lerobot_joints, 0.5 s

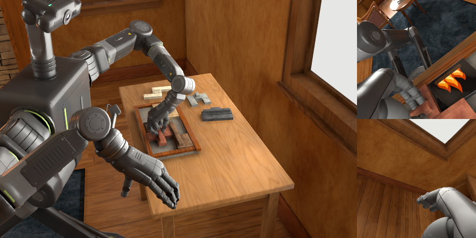R joints 134 79 -101 133 -97 83 -126, 409 -297 296, 0 -1 -100, 100 0 0, 96, tips 15 -12 123, 21 106 124, 4 106 125, -13 107 122, -28 104 102. L joints 103 70 -121 116 -64 84 59, 290 312 52, 1 -1 -100, 93 37 0, 11, tips 15 -33 124, 23 -59 125, 7 -58 126, -10 -42 56, -22 -42 51. Torso joints 244. Base. Camera 602 -919 910, -15 83 -54, 99 15 -4
{"right_j1.pos": 134.0, "right_j2.pos": 79.1, "right_j3.pos": -100.8, "right_j4.pos": 132.6, "right_j5.pos": -96.8, "right_j6.pos": 82.9, "right_j7.pos": -126.2, "right_grip.pos": 100, "right_thumb_x.pos": 14.9, "right_thumb_y.pos": -12.0, "right_thumb_z.pos": 123.1, "right_index_x.pos": 21.1, "right_index_y.pos": 105.6, "right_index_z.pos": 124.2, "right_middle_x.pos": 3.9, "right_middle_y.pos": 106.3, "right_middle_z.pos": 125.3, "right_ring_x.pos": -12.5, "right_ring_y.pos": 106.7, "right_ring_z.pos": 121.6, "right_little_x.pos": -28.2, "right_little_y.pos": 104.4, "right_little_z.pos": 102.2, "left_j1.pos": 103.4, "left_j2.pos": 70.1, "left_j3.pos": -121.2, "left_j4.pos": 115.7, "left_j5.pos": -64.5, "left_j6.pos": 83.6, "left_j7.pos": 59.0, "left_grip.pos": 11, "left_thumb_x.pos": 15.2, "left_thumb_y.pos": -32.8, "left_thumb_z.pos": 124.5, "left_index_x.pos": 23.2, "left_index_y.pos": -59.0, "left_index_z.pos": 125.1, "left_middle_x.pos": 6.5, "left_middle_y.pos": -58.2, "left_middle_z.pos": 125.5, "left_ring_x.pos": -10.4, "left_ring_y.pos": -42.4, "left_ring_z.pos": 56.1, "left_little_x.pos": -22.1, "left_little_y.pos": -42.1, "left_little_z.pos": 50.9, "t1.pos": 243.5, "forward.pos": 0.0, "left.pos": 0.0, "turn_left.pos": 0.0}

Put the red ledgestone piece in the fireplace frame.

{"right_j1.pos": 134.0, "right_j2.pos": 79.2, "right_j3.pos": -100.8, "right_j4.pos": 132.7, "right_j5.pos": -96.8, "right_j6.pos": 82.9, "right_j7.pos": -126.2, "right_grip.pos": 100, "right_thumb_x.pos": 14.9, "right_thumb_y.pos": -12.0, "right_thumb_z.pos": 123.1, "right_index_x.pos": 21.1, "right_index_y.pos": 105.6, "right_index_z.pos": 124.3, "right_middle_x.pos": 3.9, "right_middle_y.pos": 106.3, "right_middle_z.pos": 125.3, "right_ring_x.pos": -12.6, "right_ring_y.pos": 106.7, "right_ring_z.pos": 121.6, "right_little_x.pos": -28.2, "right_little_y.pos": 104.3, "right_little_z.pos": 102.2, "left_j1.pos": 103.2, "left_j2.pos": 71.6, "left_j3.pos": -121.4, "left_j4.pos": 117.1, "left_j5.pos": -66.2, "left_j6.pos": 82.9, "left_j7.pos": 58.7, "left_grip.pos": 0, "left_thumb_x.pos": 16.2, "left_thumb_y.pos": -52.3, "left_thumb_z.pos": 117.4, "left_index_x.pos": 22.0, "left_index_y.pos": -51.3, "left_index_z.pos": 122.4, "left_middle_x.pos": 5.5, "left_middle_y.pos": -47.0, "left_middle_z.pos": 120.4, "left_ring_x.pos": -10.6, "left_ring_y.pos": -42.6, "left_ring_z.pos": 56.0, "left_little_x.pos": -21.5, "left_little_y.pos": -41.7, "left_little_z.pos": 51.2, "t1.pos": 243.6, "forward.pos": -0.1, "left.pos": 0.0, "turn_left.pos": 0.0}
